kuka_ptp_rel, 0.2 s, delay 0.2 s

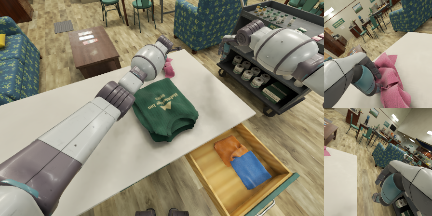R joints 90 47 -68 72 50 -50 34, 955 -392 937, 14 -1 -99, 99 -6 14, 31, tips 21 33 153, 30 83 155, 6 84 155. L joints 82 -2 -41 41 4 -66 51, 1005 5 822, 2 0 -100, -95 -31 -2, 18, tips 21 -37 154, 30 -75 155, 6 -76 155. Torso joints 475. Base. Head 0 55. Camera 189 0 1426, 57 0 -82, 0 -100 0

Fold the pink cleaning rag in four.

R: PTP_REL {A1 0.00, A2 -0.04, A3 -0.01, A4 -0.08, A5 0.03, A6 0.02, A7 -0.05}
R: GRIP(30.7)
L: PTP_REL {A1 0.41, A2 -0.26, A3 0.09, A4 -1.05, A5 0.06, A6 0.54, A7 -0.16}
L: GRIP(0.0)
L: SET_thumb({thumb_x 0.0, thumb_y -3.6, thumb_z -0.3})
L: SET_index({index_x 0.0, index_y 3.8, index_z 0.0})
L: SET_middle({middle_x 0.0, middle_y 3.2, middle_z 0.1})
